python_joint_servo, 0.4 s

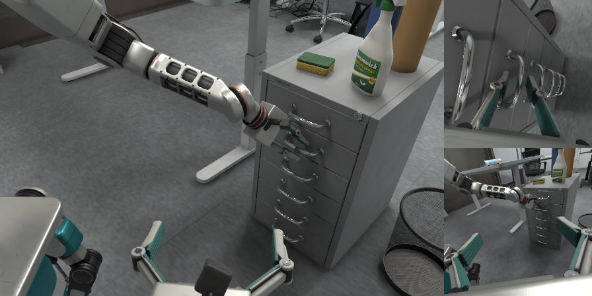R joints 39 31 -23 111 -101 69 -84, 553 -57 287, 11 97 -22, 99 -10 3, 144. L joints 51 37 -39 78 17 -52 4, 774 447 37, 70 21 -68, -52 -52 -68, 36. Torso joints 102. Camera 558 -367 670, 0 79 -62, 100 1 1
right.servo_j([0.686, 0.547, -0.398, 1.944, -1.759, 1.212, -1.468])
right.gripper.move(0.144)
left.servo_j([0.892, 0.647, -0.686, 1.353, 0.289, -0.906, 0.066])
left.gripper.move(0.036)
torso.move(0.102)

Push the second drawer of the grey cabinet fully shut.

right.servo_j([0.687, 0.547, -0.398, 1.946, -1.760, 1.212, -1.467])
left.servo_j([0.852, 0.677, -0.665, 1.454, 0.307, -0.975, 0.094])
